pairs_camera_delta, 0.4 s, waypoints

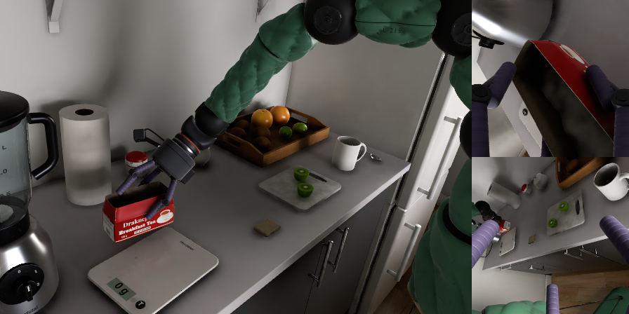R 618 -147 1039, -93 12 36, 34 -11 93, 102. L -212 92 818, -66 73 -19, -36 -8 93, 77. Camera 594, 11 -89 -45

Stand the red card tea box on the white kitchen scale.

R: position x=+1 y=+0 z=+0 rotation rx=+0.1 ry=+0.0 rz=+0.1 | L: position x=+59 y=+42 z=-49 rotation rx=-0.8 ry=+6.3 rz=+3.3 grip=-2
